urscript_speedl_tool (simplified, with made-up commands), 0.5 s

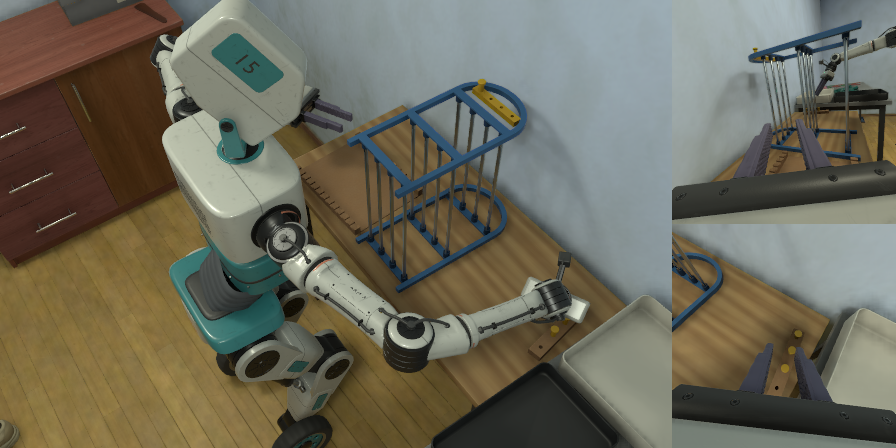R 407 1319 811, 31 82 48, 84 0 -54, 36. L -75 1266 1384, 85 0 -53, -53 0 -85, 40. Base. Camera 2189, -6 78 63, 100 8 0

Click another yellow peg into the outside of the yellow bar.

right: speedl(in_tool([-0.081, 0.028, 0.076, 0.01, 0.00, -0.01]), a=5)
right: rq_move(183)
left: speedl(in_tool([0.000, 0.000, 0.000, 0.00, 0.00, 0.00]), a=5)
left: rq_move(175)
set_base([0.000, 0.000, 0.000])
